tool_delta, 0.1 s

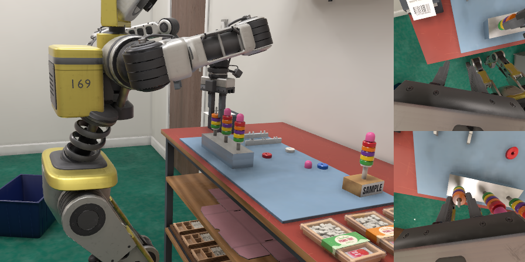R 74 253 1245, 0 100 0, 73 0 -68, 31. L -63 181 1378, 18 98 -1, -6 0 -100, 44. Base. Camera 386, 1 25 97, 100 -4 0

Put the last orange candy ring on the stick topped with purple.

R500500500500500501513 L500500500 B500500500
